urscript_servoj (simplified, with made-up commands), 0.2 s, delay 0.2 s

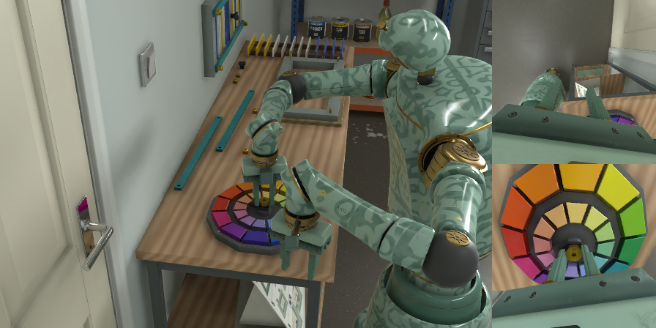R joints 95 13 -85 94 -137 114 125, 495 -8 60, -1 0 -100, -99 -12 1, 29. L joints 120 76 -98 121 136 -116 144, 432 356 146, 0 0 -100, 87 -49 0, 48. Torso joints 208. Base. Camera 528 1281 973, 1 -85 -53, -100 -1 -1
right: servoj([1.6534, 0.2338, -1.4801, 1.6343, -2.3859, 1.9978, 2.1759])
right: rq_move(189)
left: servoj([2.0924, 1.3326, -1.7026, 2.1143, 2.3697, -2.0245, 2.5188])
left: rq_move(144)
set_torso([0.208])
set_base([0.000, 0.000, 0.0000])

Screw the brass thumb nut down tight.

right: servoj([1.6345, 0.2350, -1.4581, 1.6312, -2.4085, 2.0155, 2.2982])
right: rq_move(219)
left: servoj([2.0919, 1.3323, -1.7027, 2.1132, 2.3693, -2.0242, 2.5178])
set_base([0.000, 0.000, -0.0004])
